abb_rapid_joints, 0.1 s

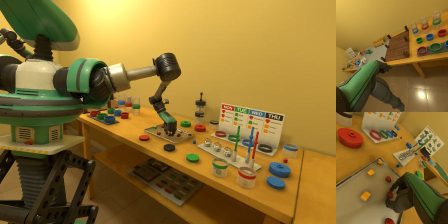R joints -38 116 16 108 -101 86 -29, 387 -477 22, 0 0 -100, -42 -91 0, 13, tips 15 26 124, 15 66 126, 6 43 74, -10 40 66, -21 39 59. L joints -10 83 63 123 90 -98 26, 378 381 340, 0 0 -100, -100 0 0, 96, tips 15 12 123, 21 -106 124, 4 -106 125, -13 -107 122, -28 -104 102. Torso joints 232. Base. Camera -580 -591 408, 96 13 -25, 15 -99 5
T_ROB_R: MoveAbsJ [-37.6,116.2,16.0,107.8,-101.1,85.7,-29.0], vmax, fine, tool0;
T_ROB_R: g_MoveTo 13.3;
T_ROB_R: Set_thumb [15.0,26.3,124.4];
T_ROB_R: Set_index [15.0,66.0,126.0];
T_ROB_R: Set_middle [6.5,43.3,73.9];
T_ROB_R: Set_ring [-10.0,40.2,66.2];
T_ROB_R: Set_little [-21.1,39.4,59.2];
T_ROB_L: MoveAbsJ [-10.4,82.7,62.6,122.6,90.3,-98.2,26.3], vmax, fine, tool0;
T_ROB_L: g_MoveTo 96.0;
T_ROB_L: Set_thumb [15.0,12.0,123.1];
T_ROB_L: Set_index [21.1,-105.7,124.2];
T_ROB_L: Set_middle [4.0,-106.2,125.3];
T_ROB_L: Set_ring [-12.5,-106.9,121.5];
T_ROB_L: Set_little [-28.1,-104.4,102.2];
Set_torso [232.3];
Set_base [0.0,0.0,0.0];

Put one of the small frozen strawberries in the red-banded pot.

T_ROB_R: MoveAbsJ [-38.0,116.2,15.9,107.8,-101.4,85.3,-28.7], vmax, fine, tool0;
T_ROB_R: g_MoveTo 6.6;
T_ROB_R: Set_thumb [15.0,29.5,124.4];
T_ROB_R: Set_index [16.0,59.0,126.0];
T_ROB_R: Set_middle [6.4,42.5,73.3];
T_ROB_R: Set_ring [-10.0,40.5,65.6];
T_ROB_R: Set_little [-21.5,39.3,58.7];
T_ROB_L: MoveAbsJ [-10.3,82.7,62.6,122.6,90.3,-98.2,26.3], vmax, fine, tool0;
Set_base [-0.1,-0.1,0.0];
